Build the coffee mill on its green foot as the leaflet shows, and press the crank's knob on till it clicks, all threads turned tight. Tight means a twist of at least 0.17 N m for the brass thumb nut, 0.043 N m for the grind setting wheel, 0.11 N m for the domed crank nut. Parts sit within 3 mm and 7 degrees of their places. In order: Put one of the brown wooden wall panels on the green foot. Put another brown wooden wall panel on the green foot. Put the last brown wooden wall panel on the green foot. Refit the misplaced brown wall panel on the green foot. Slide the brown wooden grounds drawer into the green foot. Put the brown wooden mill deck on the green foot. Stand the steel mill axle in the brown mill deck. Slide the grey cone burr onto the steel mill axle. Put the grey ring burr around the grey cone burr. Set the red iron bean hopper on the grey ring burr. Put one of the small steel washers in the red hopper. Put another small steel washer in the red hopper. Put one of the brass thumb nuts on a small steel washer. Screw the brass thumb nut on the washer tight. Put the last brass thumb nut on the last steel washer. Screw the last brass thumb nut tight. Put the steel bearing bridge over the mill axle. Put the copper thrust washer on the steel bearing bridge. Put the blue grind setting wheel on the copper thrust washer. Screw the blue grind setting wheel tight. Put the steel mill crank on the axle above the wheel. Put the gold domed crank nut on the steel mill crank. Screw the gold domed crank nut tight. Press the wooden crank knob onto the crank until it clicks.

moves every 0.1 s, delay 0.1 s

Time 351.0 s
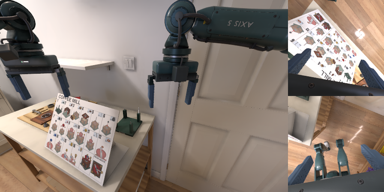C525 R520542324500600500599500516110e588501296 L418539330500600500401500483110e394499261 E491525

hold
E508501
E530504
E562509
E595513
E623517
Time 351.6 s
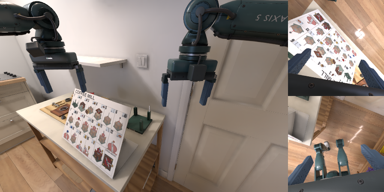C527 R534542320500600500600500501110e598501282 L434539342500600500400500498110e400499277 E499526

E640520
E647521
E641520
E624517
E596513
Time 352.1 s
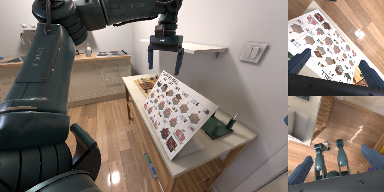C532 R586539274500600501575500434110e608498203 L527536357500600500425500566110e458496331 E542532

E560508
hold
hold
hold
hold
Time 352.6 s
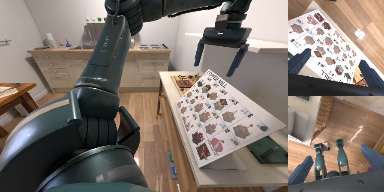C535 R595539249500600501554500416110e597498175 L561536345500600500445500584110e487496339 E557534

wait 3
R500496500e500496500 L500496500e500496500
R500489500e500489500 L500489500e500489500
R500481500e500482500 L500481500e500482500
R500476500e499478500 L500476500e501478499
R500474500e499477501 L500474500e501478499
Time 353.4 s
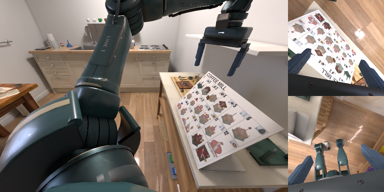C535 R595538249500600501554500416110e597498175 L561535345500600500445500584110e488496339 E557534

R500477500e500479500 L500477500e500479500
R500479500e500479500 L500479500e500479500
R500481500e500480500 L500481500e500479500
R500485500e501481499 L500485500e499481501
R500493500e501489499 Le499488502
